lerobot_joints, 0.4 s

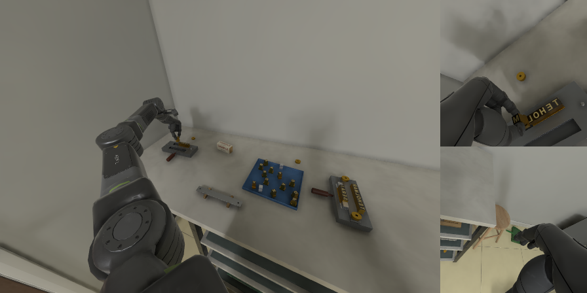R joints 5 80 46 130 -90 102 -147, 319 -386 242, 0 0 -100, 100 0 0, 96, tips 15 -12 123, 21 106 124, 4 106 125, -13 107 122, -28 104 102. L joints 96 94 -87 40 97 -66 -23, 268 835 79, -11 -8 -99, -83 -54 14, 2, tips 16 -34 124, 17 -58 126, 6 -45 63, -10 -43 56, -22 -42 51. Torso joints 246. Base. Head 56 32. Camera 82 76 502, 43 70 -57, 82 -57 -7
{"right_j1.pos": 4.9, "right_j2.pos": 79.9, "right_j3.pos": 46.5, "right_j4.pos": 129.9, "right_j5.pos": -90.2, "right_j6.pos": 102.2, "right_j7.pos": -146.9, "right_grip.pos": 100, "right_thumb_x.pos": 15.0, "right_thumb_y.pos": -12.0, "right_thumb_z.pos": 123.1, "right_index_x.pos": 21.1, "right_index_y.pos": 105.6, "right_index_z.pos": 124.2, "right_middle_x.pos": 3.9, "right_middle_y.pos": 106.3, "right_middle_z.pos": 125.3, "right_ring_x.pos": -12.5, "right_ring_y.pos": 106.7, "right_ring_z.pos": 121.6, "right_little_x.pos": -28.2, "right_little_y.pos": 104.4, "right_little_z.pos": 102.2, "left_j1.pos": 96.3, "left_j2.pos": 93.6, "left_j3.pos": -86.8, "left_j4.pos": 40.1, "left_j5.pos": 97.4, "left_j6.pos": -66.2, "left_j7.pos": -22.7, "left_grip.pos": 2, "left_thumb_x.pos": 16.1, "left_thumb_y.pos": -34.2, "left_thumb_z.pos": 124.1, "left_index_x.pos": 16.8, "left_index_y.pos": -57.8, "left_index_z.pos": 125.5, "left_middle_x.pos": 6.5, "left_middle_y.pos": -44.8, "left_middle_z.pos": 63.2, "left_ring_x.pos": -9.9, "left_ring_y.pos": -43.3, "left_ring_z.pos": 55.5, "left_little_x.pos": -22.0, "left_little_y.pos": -42.2, "left_little_z.pos": 50.7, "t1.pos": 246.0, "forward.pos": 0.0, "left.pos": 0.0, "turn_left.pos": 0.0, "pan.pos": 55.5, "tilt.pos": 32.2}

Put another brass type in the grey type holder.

{"right_j1.pos": 4.9, "right_j2.pos": 79.9, "right_j3.pos": 46.5, "right_j4.pos": 129.9, "right_j5.pos": -90.2, "right_j6.pos": 102.2, "right_j7.pos": -146.9, "right_grip.pos": 100, "right_thumb_x.pos": 14.9, "right_thumb_y.pos": -12.0, "right_thumb_z.pos": 123.1, "right_index_x.pos": 21.1, "right_index_y.pos": 105.6, "right_index_z.pos": 124.2, "right_middle_x.pos": 3.9, "right_middle_y.pos": 106.3, "right_middle_z.pos": 125.3, "right_ring_x.pos": -12.6, "right_ring_y.pos": 106.7, "right_ring_z.pos": 121.6, "right_little_x.pos": -28.2, "right_little_y.pos": 104.3, "right_little_z.pos": 102.2, "left_j1.pos": 96.1, "left_j2.pos": 92.4, "left_j3.pos": -87.0, "left_j4.pos": 36.7, "left_j5.pos": 98.3, "left_j6.pos": -66.1, "left_j7.pos": -25.5, "left_grip.pos": 0, "left_thumb_x.pos": 18.1, "left_thumb_y.pos": -47.6, "left_thumb_z.pos": 120.0, "left_index_x.pos": 18.7, "left_index_y.pos": -43.3, "left_index_z.pos": 119.8, "left_middle_x.pos": 6.4, "left_middle_y.pos": -44.8, "left_middle_z.pos": 63.1, "left_ring_x.pos": -10.0, "left_ring_y.pos": -43.6, "left_ring_z.pos": 55.4, "left_little_x.pos": -21.7, "left_little_y.pos": -42.2, "left_little_z.pos": 50.6, "t1.pos": 246.0, "forward.pos": 0.0, "left.pos": 0.0, "turn_left.pos": 0.0, "pan.pos": 55.5, "tilt.pos": 32.2}
